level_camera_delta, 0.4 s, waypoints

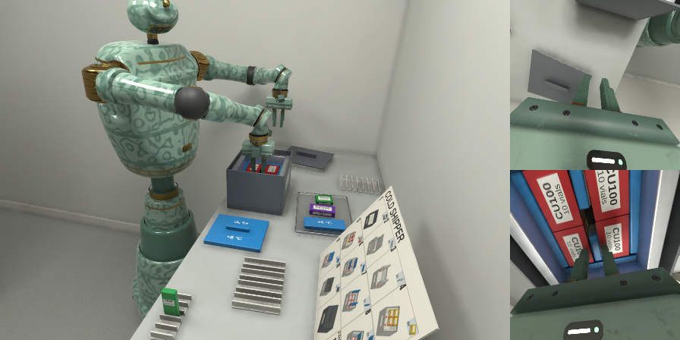R 22 507 1026, 2 100 -2, 98 -2 -22, 24. L 110 407 1317, -1 100 0, -97 -1 24, 21. Base. Camera 1498, 1 44 90, 100 -2 0

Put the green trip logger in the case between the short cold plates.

R498429494500502500500 L500500500 B500500500
